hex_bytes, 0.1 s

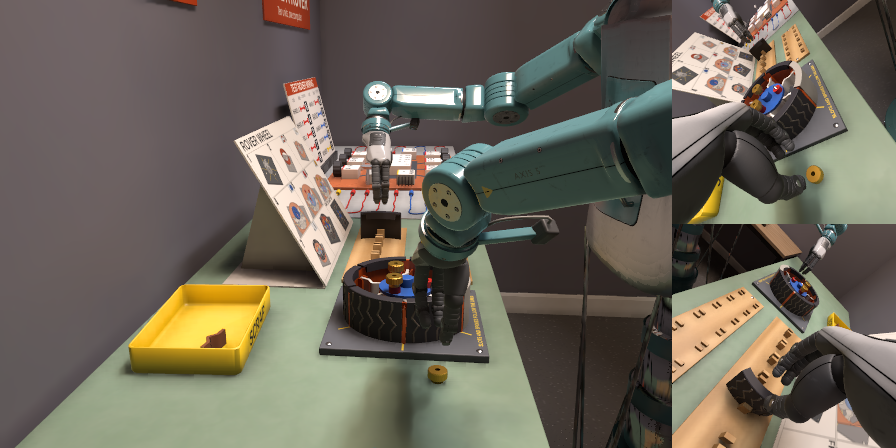R 92 294 1244, 0 100 0, -14 0 -99, 24, tips 15 27 125, 24 66 125, 7 66 125. L 120 321 661, -1 100 -1, 18 -1 -98, 32, tips 15 -23 124, 24 -70 125, 6 -70 125. Base. Camera 387, -1 27 96, 100 2 0

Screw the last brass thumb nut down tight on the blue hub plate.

800800800800800800C108008008008008008008008008007F57FE8658177F3747AA9800800800800800800800800800800800800
